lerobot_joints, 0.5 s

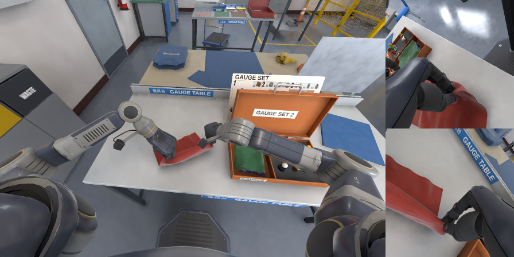R joints 39 64 -92 114 39 -73 48, 440 -41 88, 0 0 -100, 89 46 0, 0, tips 12 39 125, 19 51 126, 8 48 124, -10 43 56, -22 42 51. L joints 60 67 -90 106 101 -81 -67, 348 137 89, 1 0 -100, 35 94 0, 0, tips 13 -41 124, 20 -53 126, 6 -47 124, -10 -43 56, -22 -42 51. Torso joints 552. Base. Head 5 52. Camera 108 7 606, 61 5 -79, 9 -100 0
{"right_j1.pos": 38.9, "right_j2.pos": 64.2, "right_j3.pos": -91.7, "right_j4.pos": 113.9, "right_j5.pos": 38.7, "right_j6.pos": -73.0, "right_j7.pos": 47.9, "right_grip.pos": 0, "right_thumb_x.pos": 11.6, "right_thumb_y.pos": 38.9, "right_thumb_z.pos": 124.6, "right_index_x.pos": 18.8, "right_index_y.pos": 50.9, "right_index_z.pos": 125.5, "right_middle_x.pos": 7.6, "right_middle_y.pos": 48.3, "right_middle_z.pos": 124.3, "right_ring_x.pos": -10.2, "right_ring_y.pos": 43.4, "right_ring_z.pos": 55.7, "right_little_x.pos": -21.9, "right_little_y.pos": 41.6, "right_little_z.pos": 50.8, "left_j1.pos": 60.2, "left_j2.pos": 66.9, "left_j3.pos": -89.5, "left_j4.pos": 106.4, "left_j5.pos": 101.1, "left_j6.pos": -81.0, "left_j7.pos": -66.7, "left_grip.pos": 0, "left_thumb_x.pos": 12.8, "left_thumb_y.pos": -41.5, "left_thumb_z.pos": 124.1, "left_index_x.pos": 19.6, "left_index_y.pos": -52.8, "left_index_z.pos": 126.2, "left_middle_x.pos": 5.9, "left_middle_y.pos": -46.7, "left_middle_z.pos": 123.8, "left_ring_x.pos": -10.4, "left_ring_y.pos": -42.7, "left_ring_z.pos": 55.9, "left_little_x.pos": -21.8, "left_little_y.pos": -41.7, "left_little_z.pos": 50.6, "t1.pos": 552.1, "forward.pos": 0.0, "left.pos": 0.0, "turn_left.pos": 0.0, "pan.pos": 5.0, "tilt.pos": 52.0}

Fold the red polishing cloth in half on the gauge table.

{"right_j1.pos": 39.4, "right_j2.pos": 60.6, "right_j3.pos": -94.1, "right_j4.pos": 113.5, "right_j5.pos": 29.4, "right_j6.pos": -68.1, "right_j7.pos": 50.2, "right_grip.pos": 0, "right_thumb_x.pos": 18.0, "right_thumb_y.pos": 67.4, "right_thumb_z.pos": 112.1, "right_index_x.pos": 19.1, "right_index_y.pos": 35.0, "right_index_z.pos": 118.9, "right_middle_x.pos": 5.0, "right_middle_y.pos": 39.2, "right_middle_z.pos": 119.1, "right_ring_x.pos": -10.3, "right_ring_y.pos": 43.1, "right_ring_z.pos": 55.7, "right_little_x.pos": -21.2, "right_little_y.pos": 40.9, "right_little_z.pos": 51.5, "left_j1.pos": 62.1, "left_j2.pos": 67.7, "left_j3.pos": -90.5, "left_j4.pos": 109.0, "left_j5.pos": 95.8, "left_j6.pos": -79.2, "left_j7.pos": -66.8, "left_grip.pos": 0, "left_thumb_x.pos": 17.8, "left_thumb_y.pos": -67.2, "left_thumb_z.pos": 112.3, "left_index_x.pos": 19.5, "left_index_y.pos": -35.8, "left_index_z.pos": 119.3, "left_middle_x.pos": 4.8, "left_middle_y.pos": -37.1, "left_middle_z.pos": 118.3, "left_ring_x.pos": -10.6, "left_ring_y.pos": -43.0, "left_ring_z.pos": 55.7, "left_little_x.pos": -21.4, "left_little_y.pos": -41.6, "left_little_z.pos": 50.5, "t1.pos": 552.1, "forward.pos": -0.1, "left.pos": 0.1, "turn_left.pos": 0.0, "pan.pos": 5.0, "tilt.pos": 52.0}
